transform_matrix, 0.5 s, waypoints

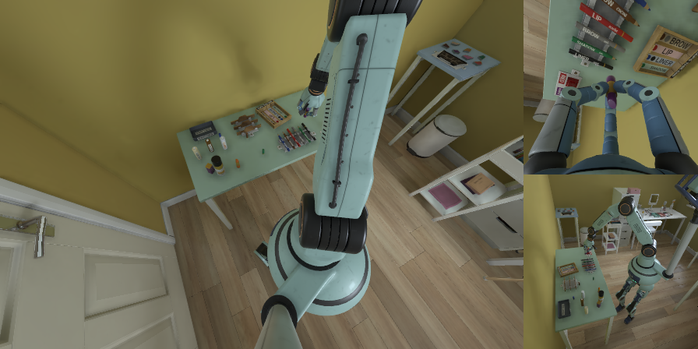R 329 -432 166, 18 -22 -96, 93 -29 24, 9, tips 0 -11 146, 12 6 146, -11 6 146. Base. Camera 17 165 744, 34 -33 -88, -70 -72 0
matrix: 0.331 0.926 0.182 0.329 0.931 -0.289 -0.223 -0.432 -0.154 0.243 -0.958 0.166; gripper: 0.009; thumb: 0.000 -0.011 0.146; index: 0.012 0.006 0.146; middle: -0.011 0.006 0.146
base: 0.000 0.000 0.000

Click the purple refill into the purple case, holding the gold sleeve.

matrix: 0.455 0.890 0.032 0.234 0.889 -0.451 -0.083 -0.610 -0.059 0.066 -0.996 0.156; gripper: 0.015; thumb: 0.000 0.010 0.133; index: -0.016 -0.009 0.124; middle: 0.016 -0.009 0.125
